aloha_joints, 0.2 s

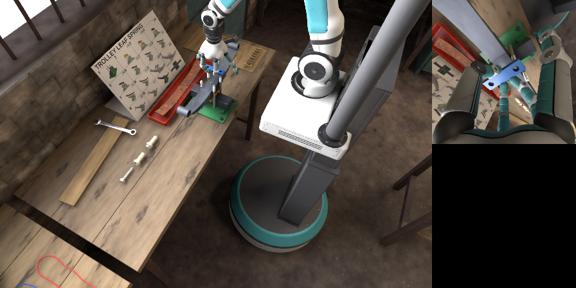R joints 3 14 130 0 35 -91, 453 -19 1055, 1 0 -100, 3 100 0, 22, tips 0 -20 146, 89 -29 145, 12 14 145, -10 15 145, -92 -30 144. Torso joints 811. Base. Camera 33 795 1923, 24 -47 -85, -89 -45 0
[0.051, 0.245, 2.271, -0.001, 0.619, -1.596, 0.14, 0.000, -0.020, 0.146, 0.089, -0.029, 0.145, 0.012, 0.014, 0.145, -0.010, 0.015, 0.145, -0.092, -0.030, 0.144, 0.811, 0.000, 0.000, 0.000]

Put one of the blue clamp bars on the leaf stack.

[0.051, 0.259, 2.272, 0.007, 0.608, -1.603, 0.04, 0.000, -0.007, 0.138, 0.089, -0.028, 0.145, 0.010, 0.003, 0.140, -0.010, 0.005, 0.141, -0.092, -0.030, 0.144, 0.812, 0.000, 0.000, 0.001]
